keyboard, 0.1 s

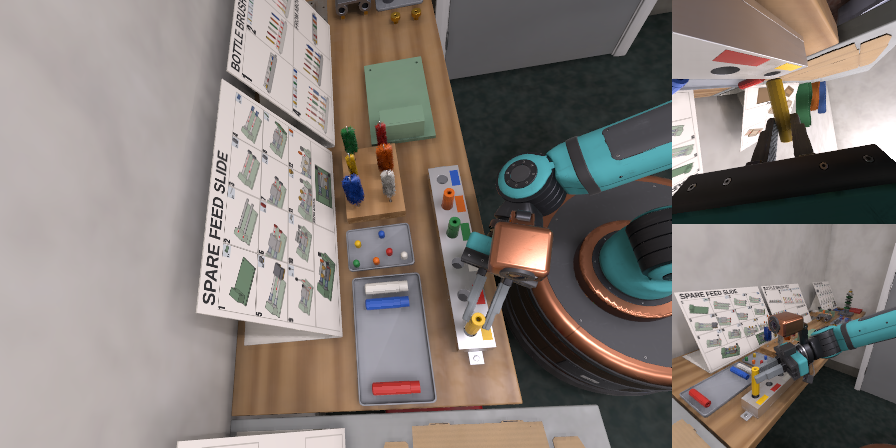R 107 629 130, -45 27 -85, 88 0 -47, 19. Camera 731, -16 89 44, 98 18 0

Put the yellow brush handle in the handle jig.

> f2 x19
